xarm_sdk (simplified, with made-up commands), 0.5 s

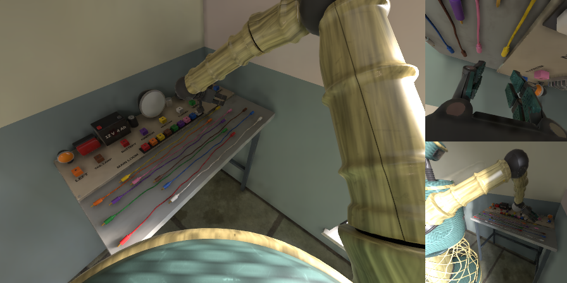R 872 3 77, 63 -52 -58, 63 77 -1, 54. Base. Camera 130 3 566, 68 2 -74, 3 -100 0
arm.set_servo_cartesian([872.3, 3.3, 77.3, -179.3, 54.2, 141.4])
arm.set_gripper_position(408)
base.move(0.0, 0.0, 0.0)

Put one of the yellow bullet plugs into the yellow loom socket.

arm.set_servo_cartesian([877.9, 5.7, 68.0, -179.8, 55.3, 143.6])
